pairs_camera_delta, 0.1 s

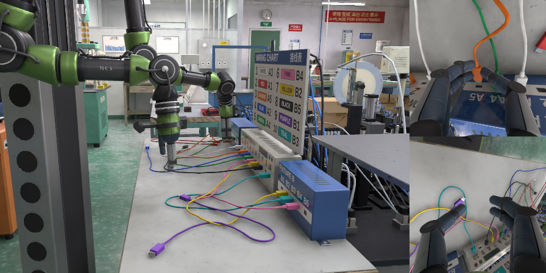R -97 56 940, -6 74 67, -25 -66 71, 42, tips 0 -30 145, 12 29 147, -12 29 146. L 93 9 1459, 5 100 3, 8 -4 100, 8, tips 0 12 143, 12 -12 146, -12 -14 146. Base. Camera 383, 0 -98 -22

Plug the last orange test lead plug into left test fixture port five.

R: position x=-1 y=+0 z=+0 grip=+1 thumb thumb_x=+0 thumb_y=+0 thumb_z=+0 index index_x=+0 index_y=+0 index_z=+0 middle middle_x=+0 middle_y=+0 middle_z=+0 | L: position x=+9 y=-1 z=+1 rotation rx=+0.0 ry=+0.1 rz=-0.2 grip=-8 thumb thumb_x=+0 thumb_y=-25 thumb_z=-14 index index_x=+0 index_y=+20 index_z=-10 middle middle_x=+0 middle_y=+22 middle_z=-10
